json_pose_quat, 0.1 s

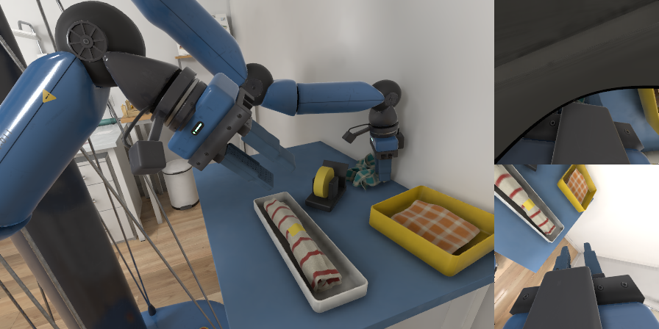R 426 -19 257, 66 29 -70, 72 4 69, 29. L 622 426 38, 12 10 -99, 11 -99 -9, 36. Base. Camera 500 -292 397, -34 84 -42, 94 33 -10
{"right": {"position": [0.426, -0.019, 0.257], "rotation": [0.169, 0.599, 0.700, 0.352], "gripper": 0.029}, "left": {"position": [0.622, 0.426, 0.038], "rotation": [0.049, -0.996, -0.052, -0.061], "gripper": 0.036}, "base": [0.000, 0.000, 0.000]}

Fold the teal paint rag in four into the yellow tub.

{"left": {"position": [0.620, 0.429, 0.039], "rotation": [0.046, -0.994, -0.075, -0.062], "gripper": 0.043}}
